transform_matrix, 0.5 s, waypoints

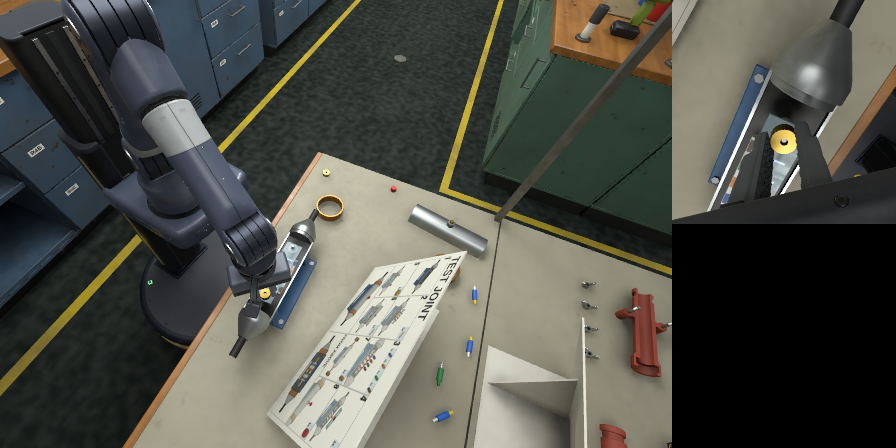R 457 -122 106, 0 0 -100, -64 -77 0, 22. Base. Camera 680 -304 785, -23 51 -83, 86 51 8
matrix: 0.766 -0.643 0.001 0.457 -0.643 -0.766 0.003 -0.122 -0.001 -0.003 -1.000 0.106; gripper: 0.022
base: 0.000 0.000 0.000

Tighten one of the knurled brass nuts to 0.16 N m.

matrix: 0.071 -0.997 0.003 0.457 -0.997 -0.071 0.001 -0.122 -0.001 -0.003 -1.000 0.106; gripper: 0.013
